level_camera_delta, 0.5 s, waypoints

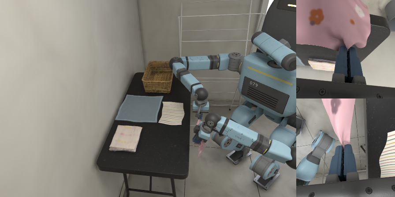R 247 920 1001, 0 100 0, -99 0 17, 2. L 189 915 801, -41 91 7, -18 0 -98, 2. Camera 1783, -5 60 80, 100 9 0

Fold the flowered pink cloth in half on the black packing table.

R500553501500501500498 L501553500500500499503
